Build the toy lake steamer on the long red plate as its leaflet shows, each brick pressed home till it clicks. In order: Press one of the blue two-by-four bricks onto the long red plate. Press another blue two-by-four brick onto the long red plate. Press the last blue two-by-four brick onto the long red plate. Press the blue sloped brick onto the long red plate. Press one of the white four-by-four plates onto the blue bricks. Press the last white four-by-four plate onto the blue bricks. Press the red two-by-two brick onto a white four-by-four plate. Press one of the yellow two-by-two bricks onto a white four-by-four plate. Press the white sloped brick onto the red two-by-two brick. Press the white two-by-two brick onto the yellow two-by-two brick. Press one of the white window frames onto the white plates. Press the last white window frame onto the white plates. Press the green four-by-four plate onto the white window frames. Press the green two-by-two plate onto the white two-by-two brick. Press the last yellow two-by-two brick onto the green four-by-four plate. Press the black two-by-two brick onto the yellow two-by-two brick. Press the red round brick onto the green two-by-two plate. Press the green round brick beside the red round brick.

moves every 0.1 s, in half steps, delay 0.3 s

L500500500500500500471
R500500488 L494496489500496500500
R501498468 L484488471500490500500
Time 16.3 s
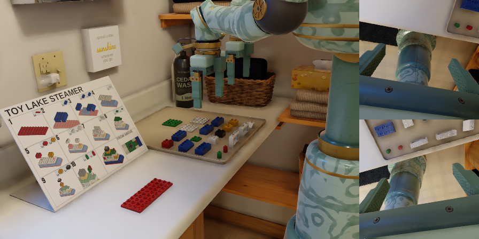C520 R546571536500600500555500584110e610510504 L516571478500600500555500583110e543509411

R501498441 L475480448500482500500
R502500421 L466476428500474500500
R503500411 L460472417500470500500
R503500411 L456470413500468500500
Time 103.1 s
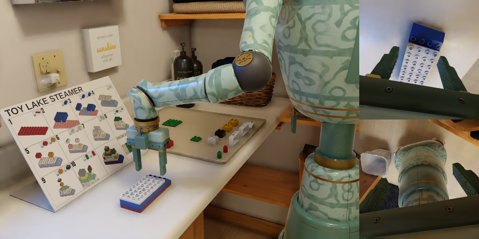C520 R618631563499600500599501512110e673573517 L474618473500600499593500464068e536544443

L507498560502462498500e492526527
L509498560500462498500e490522527
L507498562500462500500e490520529
L507498562500462500500e489522531
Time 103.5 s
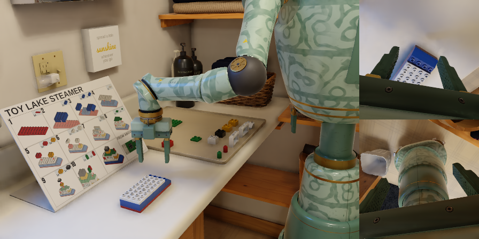C520 R618631563499600500599501512110e673573517 L475617485500600499599500489068e535547447

L507498560500462500500e489522533
L509496560500464500500e491522533
L509496560500464500500
L507498560500462500500
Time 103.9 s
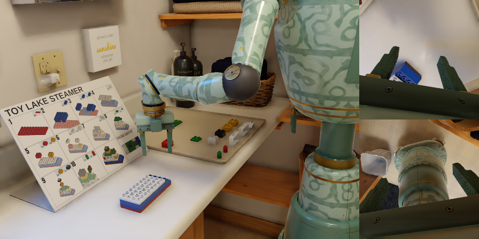C520 R618631563499600500599501512110e673573517 L477616500500600500598500521068e532553455

L507498560500462500500
L509496560502462500500
L509496562502462500500
L509498562500462498500e496524552
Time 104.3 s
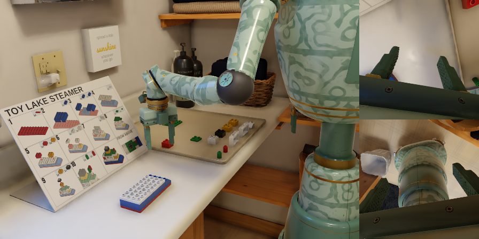C520 R618631563499600500599501512110e673573517 L479616511500600499590500544068e530557461

L507498560500462498500
L507498560500464500500
L506498555500466500500
L507500550500470500500
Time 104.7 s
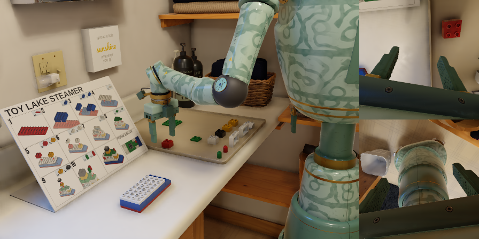C520 R618631563499600500599501512110e673573517 L481615526501600500571500571068e529563474

L506508539500480500500
L505514531
L504508517500498500500
L501502504
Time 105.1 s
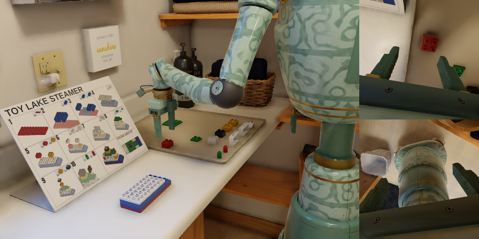C520 R618631563499600500599501512110e673573517 L482616538500600500552500586068e528566483

hold
hold
L500520500502500500481
L500540500
L500544500
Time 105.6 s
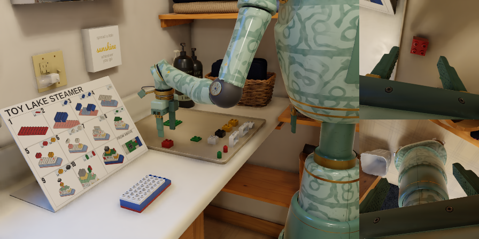C520 R618631563499600500599501512110e673573517 L483617541501600499550500587068e528566485

L500538500
L500528500
L500518500
hold
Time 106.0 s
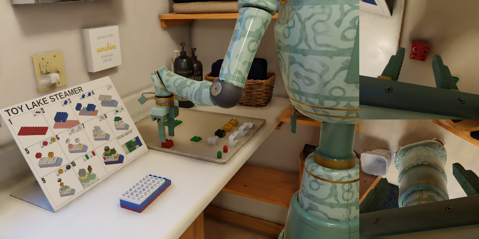C520 R618631563499600500599501512110e673573517 L483625541501600500550500587049e529566485

hold
hold
L502500498500500500460
L502500500500500500460
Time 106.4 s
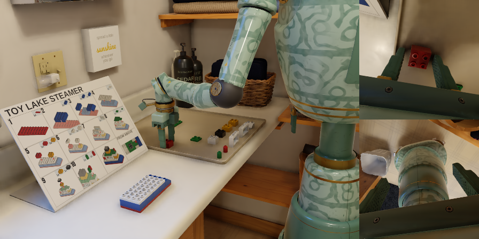C520 R618631563499600500599501512110e673573517 L483629541500600500550499587049e529566486

L500500500500500500460
L500500500500500500490
L499488496500500500490
L498470488500500500490
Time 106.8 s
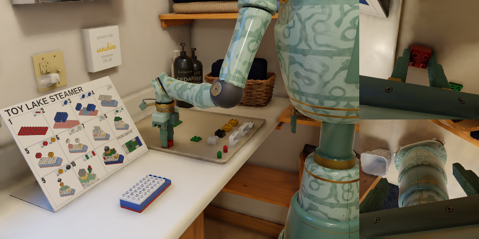C520 R618631563499600500599501512110e673573517 L483629541500600500550500587030e529566486

L493464463
L486470429
L480480404e511484437
L477486394e516482436
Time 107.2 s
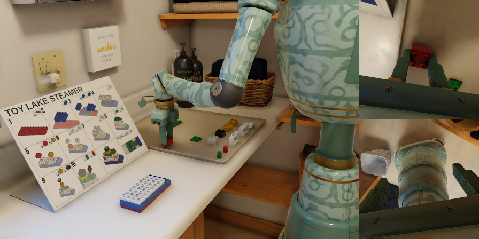C520 R618631563499600500599501512110e673572517 L482624537500600500550500587030e529566482

L479490394
L479492394498498502500
L478492392
L478492390
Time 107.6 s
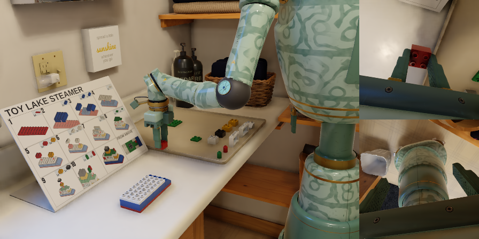C520 R618631563499600500599501512110e673573517 L477620515501600501550499587030e532561468

L478492392
L478490392e512476461
L477490394500498500500e511478467
L479492394e507476469
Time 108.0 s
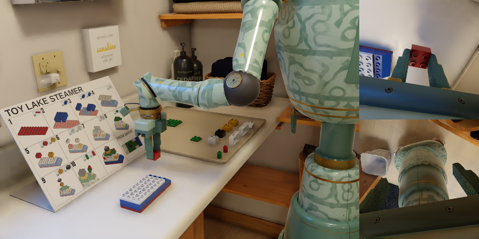C520 R618631563499600500599501512110e673573517 L472619492500600500549500587030e535555456

L478492392e502474470
L478492390e498474475
L480494400
L483498413498498502500
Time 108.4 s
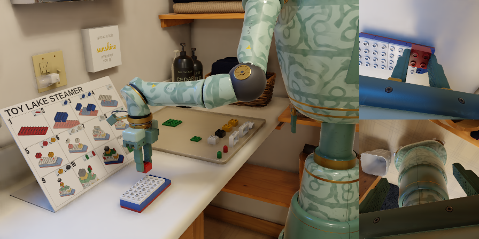C520 R618631563499600500599501512110e673573517 L467617468500600501549499587030e536550449

L487506435
L491514462
L496516483
hold
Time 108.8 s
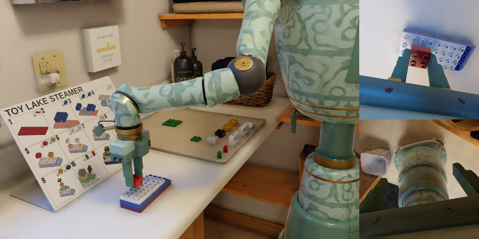C520 R618631563499600500599501512110e673572517 L463617449500600500548500588030e534545446

hold
hold
L500506498
L500512498
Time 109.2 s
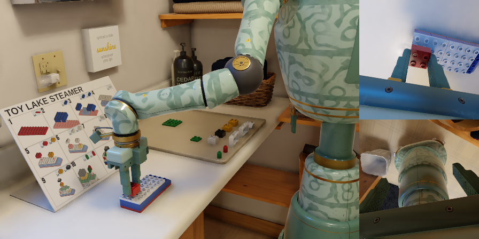C520 R618631563499600500599501512110e673572517 L463619447500600500548500588030e533546446

L500512500
L500506500
L500502500
L500504500
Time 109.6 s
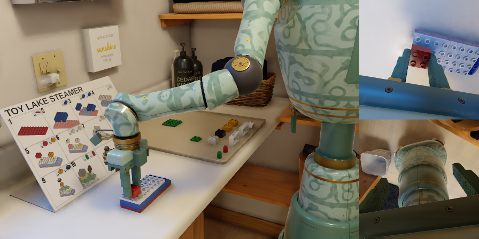C520 R618631563499600500599501512110e673572517 L463620447500600500548500588030e533546447

L500508500
L500512500
L500518500
L500520500
hold
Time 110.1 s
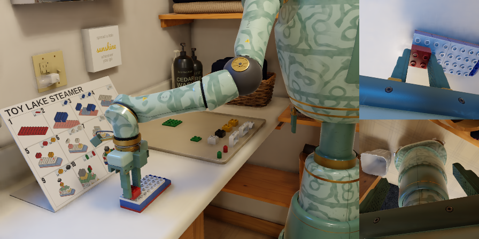C520 R618631563499600500599501512110e673572517 L463621447500600500548500588030e532547447

hold
L500510500
L500504500
hold
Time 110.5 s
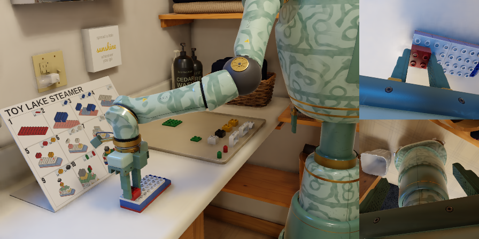C520 R618631563499600500599501512110e673572517 L463622447500600500548500588030e532547448

hold
hold
L500504500500500500510
hold
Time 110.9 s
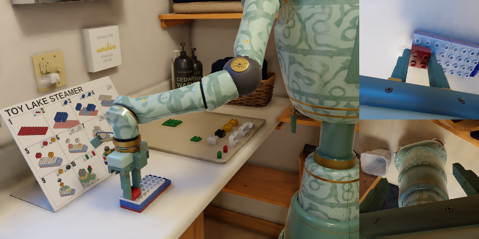C520 R618631563499600500599501512110e673572517 L463622447500600500548500588030e532547447

hold
hold
L502486500
L502466502
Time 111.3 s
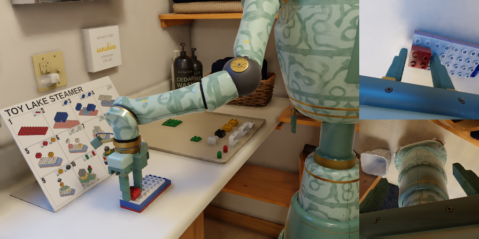C520 R617631563499600500599501512110e673572517 L463622447500600500548500588040e532547448

L510454516e518492485
L528452545e533498485
L542464569e540502490
L552482583e539508498
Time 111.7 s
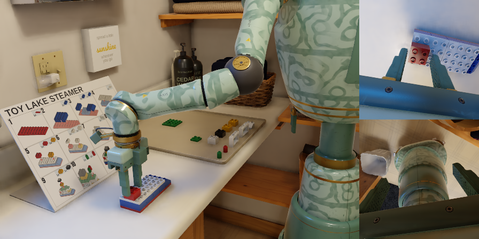C520 R617631563499600500599500512110e673572517 L464616448500600500548500588040e534545445

L556496589e536516505
L555502591e531520511
L557504593
L557504593
